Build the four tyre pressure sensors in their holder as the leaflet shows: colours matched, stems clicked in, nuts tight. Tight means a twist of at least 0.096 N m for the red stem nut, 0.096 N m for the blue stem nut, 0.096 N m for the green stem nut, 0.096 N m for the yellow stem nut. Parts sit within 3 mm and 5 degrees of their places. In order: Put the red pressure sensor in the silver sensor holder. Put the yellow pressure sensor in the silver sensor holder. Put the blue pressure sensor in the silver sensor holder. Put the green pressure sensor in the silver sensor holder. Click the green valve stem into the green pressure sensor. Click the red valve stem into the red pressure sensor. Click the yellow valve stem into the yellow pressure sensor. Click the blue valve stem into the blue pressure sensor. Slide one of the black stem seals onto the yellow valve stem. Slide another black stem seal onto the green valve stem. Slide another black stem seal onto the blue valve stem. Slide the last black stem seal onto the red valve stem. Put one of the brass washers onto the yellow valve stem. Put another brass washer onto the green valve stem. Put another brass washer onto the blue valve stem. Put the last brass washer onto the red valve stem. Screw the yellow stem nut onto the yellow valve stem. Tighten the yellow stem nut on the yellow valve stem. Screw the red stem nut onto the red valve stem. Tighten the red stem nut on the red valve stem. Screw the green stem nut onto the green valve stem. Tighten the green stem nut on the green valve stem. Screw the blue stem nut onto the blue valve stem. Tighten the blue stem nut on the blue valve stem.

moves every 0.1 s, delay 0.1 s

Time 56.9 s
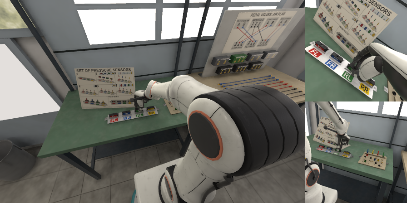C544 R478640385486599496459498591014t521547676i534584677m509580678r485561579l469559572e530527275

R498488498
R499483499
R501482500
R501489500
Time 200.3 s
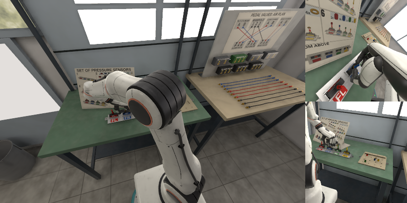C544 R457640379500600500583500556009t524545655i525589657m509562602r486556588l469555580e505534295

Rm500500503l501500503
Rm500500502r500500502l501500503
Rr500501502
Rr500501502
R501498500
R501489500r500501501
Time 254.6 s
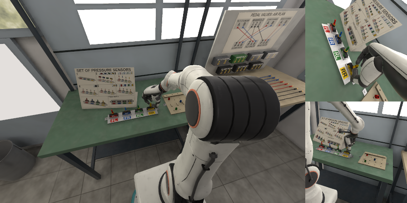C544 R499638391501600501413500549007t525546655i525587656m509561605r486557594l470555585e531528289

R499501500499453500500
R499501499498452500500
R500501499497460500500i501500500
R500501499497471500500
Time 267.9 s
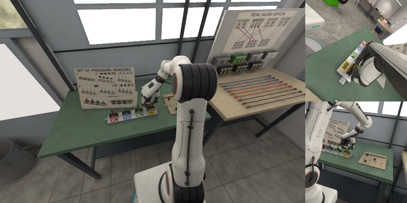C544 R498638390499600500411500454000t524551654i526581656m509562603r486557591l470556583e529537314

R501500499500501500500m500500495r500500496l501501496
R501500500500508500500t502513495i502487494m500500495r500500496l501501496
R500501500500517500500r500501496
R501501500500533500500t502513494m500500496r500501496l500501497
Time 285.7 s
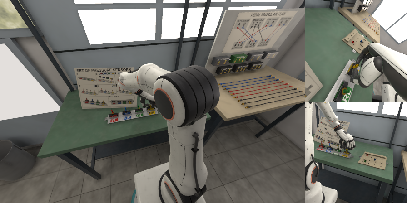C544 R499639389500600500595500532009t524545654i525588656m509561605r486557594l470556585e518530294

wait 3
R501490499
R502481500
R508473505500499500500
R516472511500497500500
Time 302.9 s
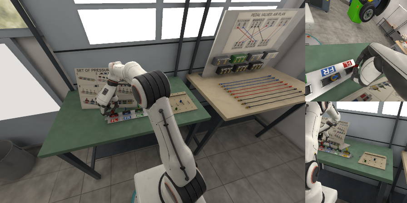C544 R433638373500600500442500418000t524551653i526581655m509562602r486557590l470556581e501546320

R501500500500508500500i502491496m500500495r500500496l501501496
R501500501501517500500m500500496r500501496
R502500501501532500500m500500496r500501496l501501497
R502499500500545501500m500500496r500501496l500501497
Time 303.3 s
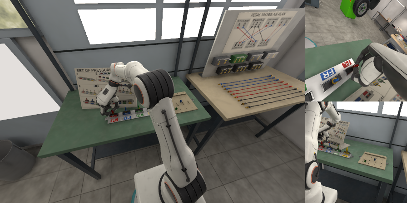C544 R433638374501600500423501436000t524552653i527581655m509562596r486557586l470557577e506542316

R503499500501550501500
R503499500502549501500m500500496r500501496l500501497
R503499500502542501500
R503498500502535502500m500501497r499502498l500501498
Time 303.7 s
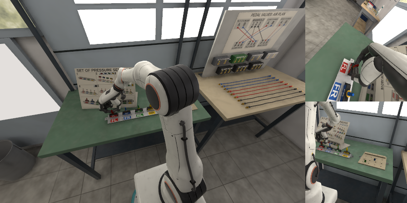C544 R433638374501600498400501502000t524552653i527581656m509562591r486558581l469558574e515532300

R503498500502530501500
R503499499502528500500t502509497m500502498r499502499l500501499
R502499499502525500500
R501499498502520500500
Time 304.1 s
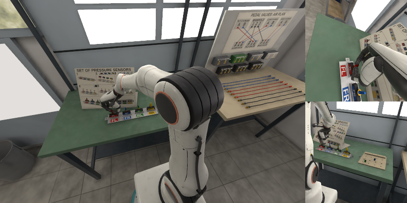C544 R434638375500600499410500543000t524552654i527582656m509564589r485560580l469559573e519529290

R501499499501516500500
R501499499501516500500
R502499499501516500500
R501499498501516500500
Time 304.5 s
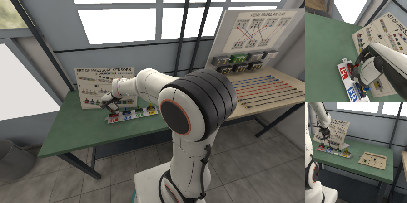C544 R434638374499600499423500564000t524552654i527582656m509564589r485560580l469559572e521528286

R501499499501515499500
R501499499500515499500
R501499499500516500500
R501499499501516500500
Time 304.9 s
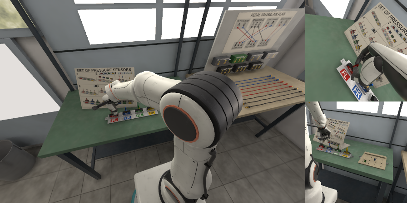C544 R435638374499600499441500581000t524552654i527582656m509564589r485560580l469559572e521528284

R501499499501515499500
R501500499500516499500
R501500499500516499500
R501500499500519499500
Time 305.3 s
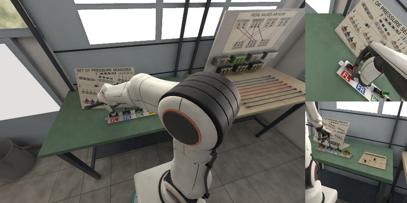C544 R435638374499600500462500593000t524552654i527582656m509564589r485560580l469559572e520528283

R502500498500526499500
R501499498500532499500
R501500499500536499500
R501500499500541499500
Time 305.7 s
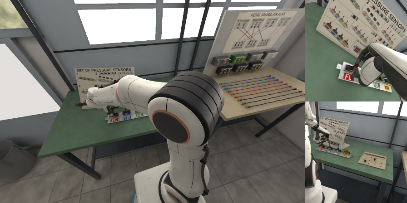C544 R435638374498600500508500600000t524552654i527582656m509564589r485560580l469559572e514529286

R501500498499545498500
R501501498499548498500
R500501498499549498500
R500501497498550499500
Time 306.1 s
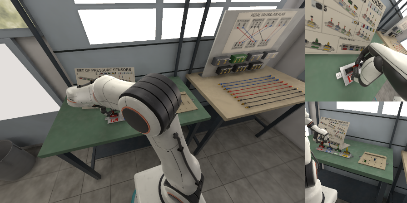C544 R435638373499600501571500571000t524552654i527582656m509564589r485560580l469559572e497536295

R500502498498552499500
R500502498498553499500
R500502498498553499500
R500502498498554500500
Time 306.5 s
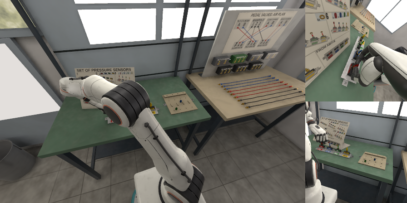C544 R435638373500600502600500499000t524552654i527582656m509564589r485560580l469559572e483550308

R500502499498554501500
R500501499498554501500
R500501500498551501500
R500501500498546501500
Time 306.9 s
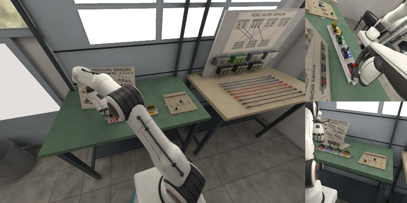C544 R434638373501600502568501427000t524552654i527581656m509564589r485560580l469559572e481561322

R500500500498538502500
R501500500499526502500t501505498i500495498
R501499499499512502500t500501500i500499500
R501499499t500499500i500501500
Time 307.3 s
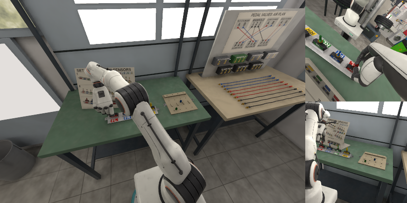C544 R433638373501600500534500406000t524551654i526582656m509564589r485560580l469559572e485561326

R501498499t500498500i500502500
R501498499500494501500t500498500i500502500
R502499499500483501500t500497500i500502500
R502499499500471500500
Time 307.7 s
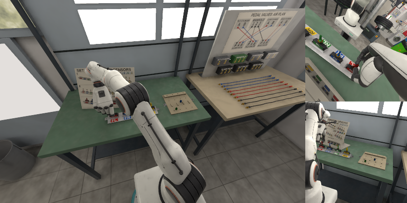C544 R434638373500600500545500410004t524549654i526584656m509564589r485560580l469559572e484561325

R501499498500460500500
R501500498500453500500
R502499498501450499500i500501500m500499502r501499501l500499501
R503498499501448499500
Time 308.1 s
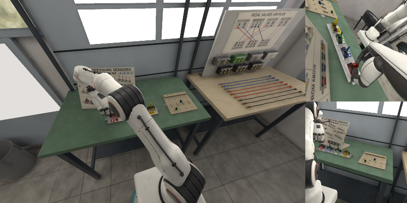C544 R434638372498600499591501458006t524547654i526585656m509564589r486560580l469559573e481557316

R503498499501448499500m500499503r501499502l500499502
R502498500502448499500i499501500m500499508r500499503l500499502
R501498500502447499500m500498510r500498508l501498508
R501498499501448500500m500500508r499499507
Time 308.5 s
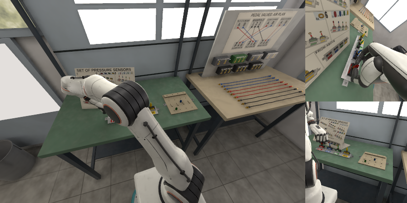C544 R435638373500600499594501535006t524547654i525587656m509562597r487558584l468557576e488544302

R502497499501448500500t501500501m500500503r499499506
R502497500502450501500m500500503l501500502
R501497500502452501500m500500503r500500503l501500502
R501498500501453501500m500500503r500500503
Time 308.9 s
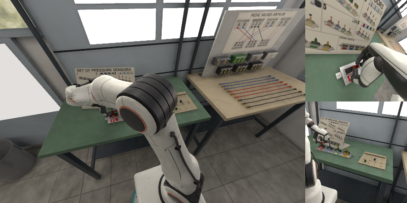C544 R435638374501600499543501590006t524547655i525587656m509561602r486557591l470556582e504532291

R500498500501453501500m500501503r500500503l500499502
R501498500501454502500
R501497500501461502500
R501497501501473502500l501500501
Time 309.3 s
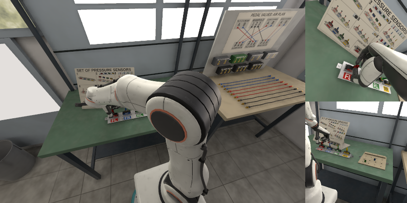C544 R435638374501600499478501597006t525547655i525587656m509562605r486557593l469555584e518528284

R501498501501480502500
R501499500500482502500
R501498500500483501500
R501498501500483501500
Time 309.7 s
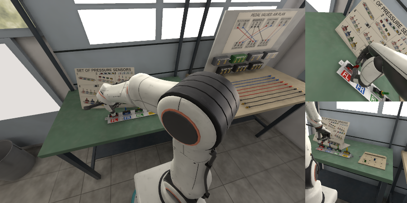C544 R435638374501600500451501587006t525547655i525587656m509562605r486557594l470556585e521528283

R501498501500483501500
R501498501500484501500
R501499501500484501500
R501500500500484501500
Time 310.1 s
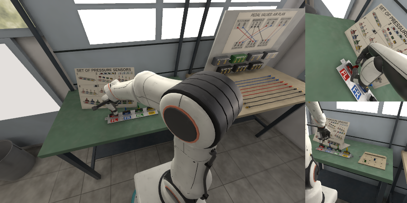C544 R434638374501600500430501572006t525547655i525587656m509562605r486557594l470556585e521528284

R501499501500484501500
R501498500499484501500
R500499500499483501500
R500500500499480501500
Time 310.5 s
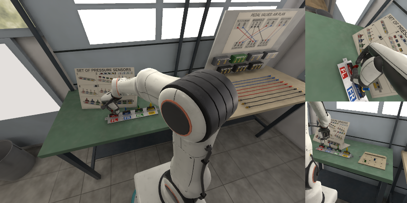C544 R434638374501600500414500552006t525547655i525587656m509562605r486557594l470556585e520528287

R500499500499477501500
R500498500500476501500
R500499500500476501500
R500500500499470500500
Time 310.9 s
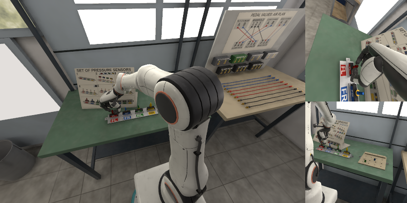C544 R434638374500600501402500518006t525547655i525587656m509562605r486557594l470556585e518530294

R500500500498462500500
R499500499498457500500
R500500499499453500500
R500500498499454499500
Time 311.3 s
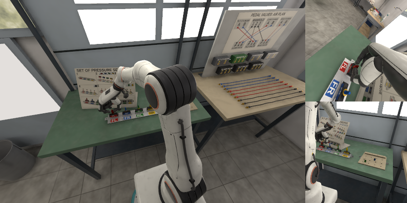C544 R433638374499600502410500456006t525547655i525587656m509562605r486557594l470556585e510537309

R500500498498462499500
R500500499498474499500
R501500499498488499500
hold
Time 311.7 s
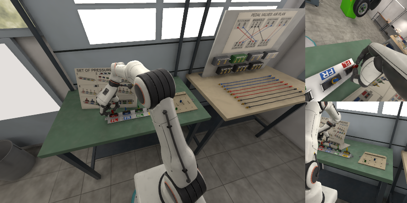C544 R433638374499600501435500424006t525547655i525587656m509562605r486557594l470556585e504544318

hold
R501499499499500499500
hold
hold
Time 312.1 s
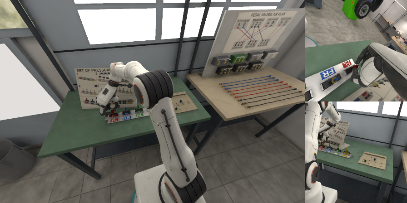C544 R433638373500600500435500424006t525547655i525587656m509562605r486557594l470556585e503545319

hold
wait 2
R502499500500495500500
R502499500500490500500t500503500i500497500
R501499500500493500500t500505500i501495500
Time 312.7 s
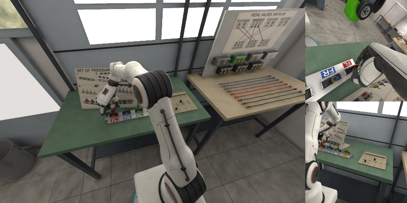C544 R433638374500600500441500419006t525547655i525587657m509562605r486557594l470556585e502546320

hold
Rt500504500i501495500
R501499499500500500500t500500499i500498499
Rt500504497i500495497m500500497r500500497l500500497
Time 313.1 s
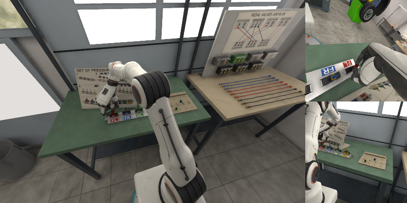C544 R433638374500600500443500418001t525551655i526583657m509562605r486557594l470556585e501546320

Rt501509495i501491495m500499495r500500496l501500496
Rt501510495r500500496
R501499500500501500500t501510496i502490496m500500495r500500496l501501496
R501500500500508500500t501510496m500500495r500500496
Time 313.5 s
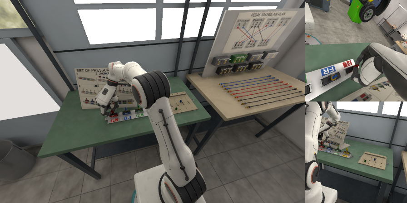C544 R433638374500600500442500418000t525552654i526581656m509561600r486557589l470556580e501546320

R501501500500517500500r500501496l501501497
R502500500501532500500m500500496r500501496l500501497
R502500501501545501500m500500496r500501496l500501497
R503499501501549501500
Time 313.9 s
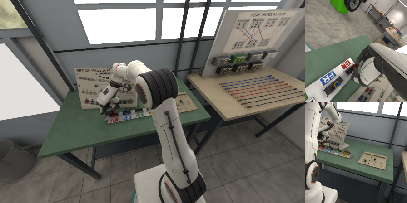C544 R433638374501600499413501451000t524552654i526581656m509562594r486558584l470558576e508539312

R503499501501549501500m500501496r500501496l500501497
R503499500502543501500
R503499499502535501500
R502499499502530501500m500502498r499502499l500501499
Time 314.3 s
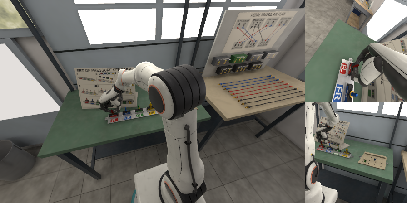C544 R434638375501600498401501514000t524552654i526581656m509563590r486558581l469559573e516531297

R502499499502528501500
R502499499502524500500
R502499499502520500500t502510496i502490495r500502499
R502499499501517500500
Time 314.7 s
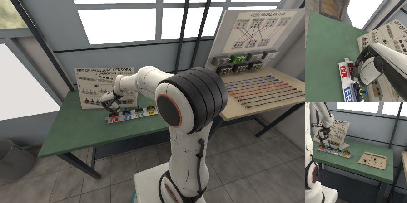C544 R434638375500600499413500549000t524552654i526581656m509565589r486560580l469559573e520529289

R501499499501515500500
R501499499501515499500
R501499499501516499500
R501500499501516500500
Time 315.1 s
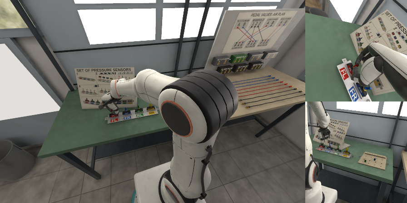C544 R434638375500600499427501569000t524552654i527581656m509565589r486561580l469559572e521528285

R501499499501515500500
R501499499500515500500
R501500499500516499500
R501500499500516499500
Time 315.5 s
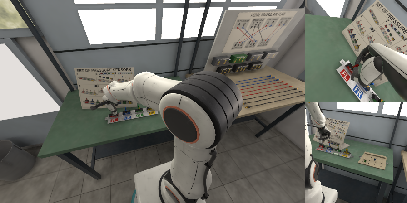C544 R434638374499600499446500584000t524552654i527581656m509565589r486561580l469559572e521528284

R501499499500516499500
R501500499501516499500
R502500499501519499500
R502500498500526499500
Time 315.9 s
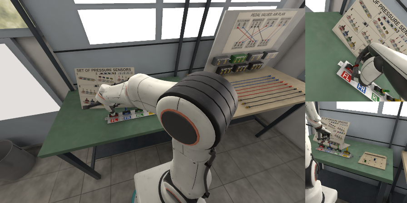C544 R435638374499600500469500595000t524552654i527581656m509565589r486561580l469559572e519528283

R501500499500532499500
R501500499500536499500
R501500498500542499500
R501500498499546498500
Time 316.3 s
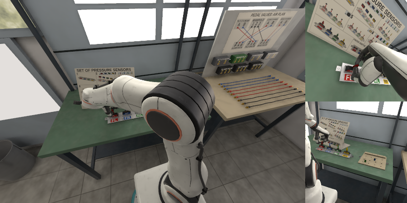C544 R435638374498600501524500597000t524552654i527581656m509565589r486561580l469559572e510530287

R501501498499548498500
R500501498499548498500
R500501497498550499500
R500502498498551499500
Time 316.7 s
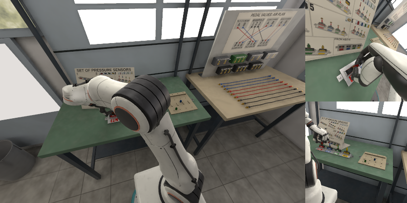C544 R435638373499600501583500555000t524552654i527581656m509565589r486561580l469559572e493539298

R500501499498552499500
R500502498498553499500
R500502498498555500500
R500502499498555501500
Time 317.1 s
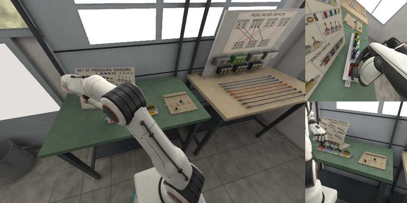C544 R434638373500600502598500478000t524552654i527581656m509565589r486561580l469559572e481553312

R499502499498553501500
R499501500498549501500
R500501500498545502500
R500500500498538502500
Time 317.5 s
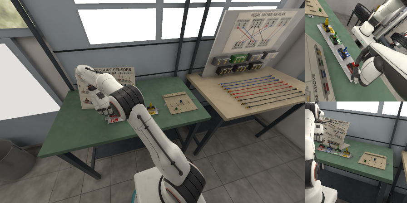C544 R434638373501600501557500418000t524552654i527581656m509565589r486561580l469559572e482562324

R501500500499528502500t502506498i501494497
R501499500499514502500t500501500i500499500
Rt500499500i500501500
R501499499t500498500i500502500
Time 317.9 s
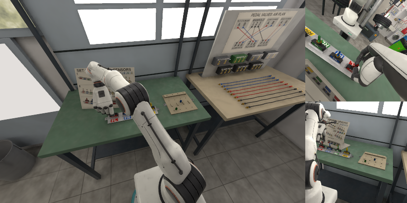C544 R433638373501600500534500406001t524551654i527582657m509565589r486561580l469559572e485561326

R501498499500495501500t500498500i500502500
R501498499500484501500t500498500i499502500
R501499499500472500500t500497500i499503500
R502500498501461500500t500498500i500502500
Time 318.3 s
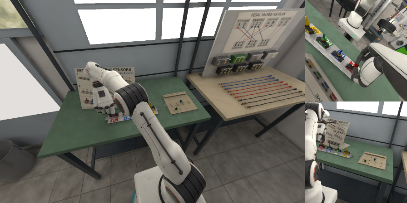C544 R433638373499600500555500416005t524548654i526585657m509565589r486561580l469559572e482562324

R502499498501454500500i500502500m500498505r500499502l500499502
R502498498500450499500m500497510r500500505l501497507
R502499499501448498500i499501500m500498512r500498506l500498505
R502499499501448499500i499500500m500499510r500495506l501498507
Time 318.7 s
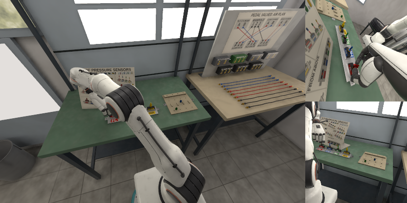C544 R434638373499600499597501475006t524547654i526587657m509562598r486560584l469557578e481554313

R502497499501448499500m500500507r500497507l501499506
R502497500502448500500m499500503r500499507
R502498500502447500500m499501502
R502498500501448500500r500500503l501500501
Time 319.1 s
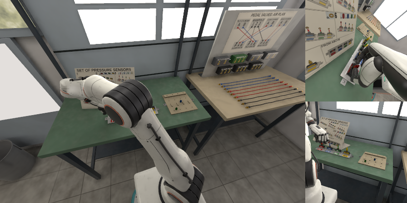C544 R435638373500600499586501551006t524547654i525587657m509561604r486557592l470556584e491541299

R501497500501450500500
R501497500501451501500m500500501
R501497499501452501500
R501498500501453502500
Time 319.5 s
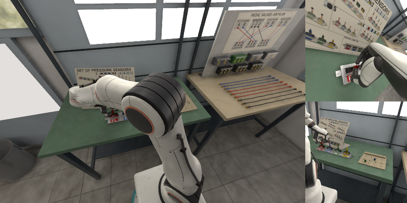C544 R435638374501600499527501596006t524547654i525587657m509562605r486557594l470556584e508531289

R501498500501454502500
R501497500501461502500
R501497500501472502500
R501498501501480502500
